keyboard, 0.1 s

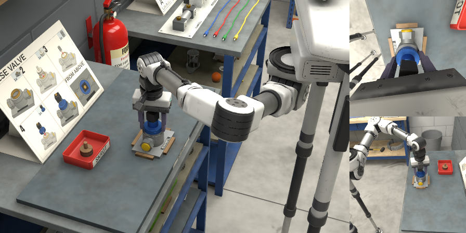R -67 1026 1250, 0 100 0, -98 0 18, 57. Base. Camera 1997, 0 62 78, 100 0 0

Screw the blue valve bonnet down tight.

> e11 x12
